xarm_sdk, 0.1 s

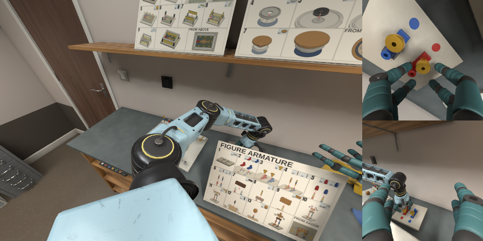R 643 164 337, 21 98 -8, 98 -21 0, 112, tips 19 -66 131, 19 66 131, -19 66 131, -19 -66 131. L 565 419 69, 0 19 -98, -98 -18 -3, 39, tips 18 29 131, 19 -27 131, -19 -20 131, -19 20 131. Base. Head 72 38. Camera 81 84 656, 23 75 -62, 95 -30 0
right.set_servo_cartesian([643.1, 163.6, 337.1, -176.6, -85.3, 74.6])
right.set_gripper_position(850)
right.move_thumb(18.6, -66.0, 131.1)
right.move_index(18.6, 65.9, 131.1)
right.move_middle(-18.6, 65.8, 131.2)
right.move_ring(-18.6, -65.9, 131.1)
left.set_servo_cartesian([564.7, 418.8, 69.0, -178.3, 10.7, -79.5])
left.set_gripper_position(300)
left.move_thumb(18.2, 29.0, 130.8)
left.move_index(18.6, -26.6, 131.0)
left.move_middle(-18.6, -20.5, 131.2)
left.move_ring(-18.6, 20.1, 131.3)
base.move(0.0, 0.0, 0.0)
head.move(72.4, 38.3)

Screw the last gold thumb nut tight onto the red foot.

right.set_servo_cartesian([643.1, 163.7, 337.2, -176.9, -85.3, 74.9])
right.move_thumb(18.6, -65.8, 131.2)
right.move_index(18.6, 65.7, 131.2)
right.move_middle(-18.6, 65.7, 131.2)
right.move_ring(-18.6, -65.7, 131.2)
left.set_servo_cartesian([563.2, 419.3, 70.2, -178.4, 10.6, -75.7])
left.set_gripper_position(258)
left.move_thumb(18.2, 25.8, 131.5)
left.move_index(18.6, -25.0, 131.0)
left.move_middle(-18.6, -24.3, 131.0)
left.move_ring(-18.6, 24.3, 131.1)
